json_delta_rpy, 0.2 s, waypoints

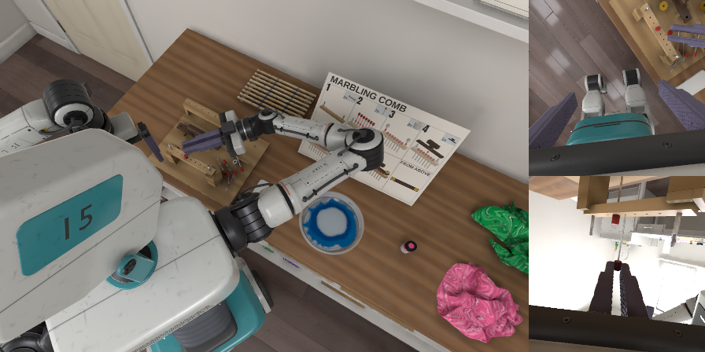R 374 -198 168, 27 95 -17, -96 28 -1, 11. L 301 -53 313, 0 0 -100, 0 -100 0, 128. Base. Camera -125 -171 993, 34 -20 -92, -51 -86 0

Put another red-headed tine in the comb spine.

{"right": {"position": {"x": -0.1, "y": 0.4, "z": -5.9}, "rotation": {"roll": -0.1, "pitch": 0.3, "yaw": 0.0}, "grip": 0.06}, "left": {"position": {"x": -0.3, "y": -0.5, "z": -0.1}}}
